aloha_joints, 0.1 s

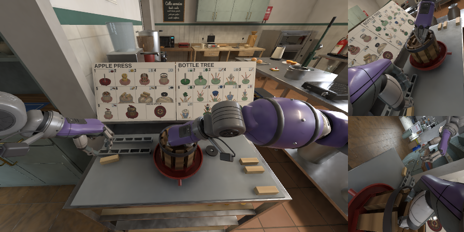R joints 92 61 -81 136 59 -52 -7, 408 -94 161, 44 -8 -90, 18 98 0, 21, tips 14 21 125, 14 70 126, 7 45 63, -10 43 55. L joints 119 70 -102 123 95 -50 -3, 417 167 198, 0 0 -100, -57 82 0, 22, tips 15 -28 125, 24 -65 125, 7 -66 125, -10 -40 66. Torso joints 492. Base. Head -12 38. Camera 137 -18 517, 77 -16 -61, -21 -98 0
[2.082, 1.215, -1.772, 2.152, 1.655, -0.877, -0.044, 0.23, 0.015, -0.028, 0.125, 0.024, -0.065, 0.125, 0.007, -0.066, 0.125, -0.010, -0.040, 0.066, 1.599, 1.070, -1.419, 2.374, 1.029, -0.910, -0.126, 0.22, 0.014, 0.021, 0.125, 0.014, 0.070, 0.126, 0.007, 0.045, 0.063, -0.010, 0.043, 0.055, 0.492, 0.000, 0.000, 0.000, -0.210, 0.662]

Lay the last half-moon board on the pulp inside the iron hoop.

[2.082, 1.215, -1.772, 2.152, 1.655, -0.877, -0.044, 0.23, 0.015, -0.028, 0.124, 0.024, -0.065, 0.125, 0.007, -0.066, 0.125, -0.010, -0.040, 0.065, 1.600, 1.070, -1.419, 2.374, 1.029, -0.910, -0.126, 0.24, 0.014, 0.019, 0.125, 0.014, 0.072, 0.126, 0.007, 0.044, 0.063, -0.010, 0.042, 0.055, 0.492, 0.000, 0.000, 0.000, -0.208, 0.663]
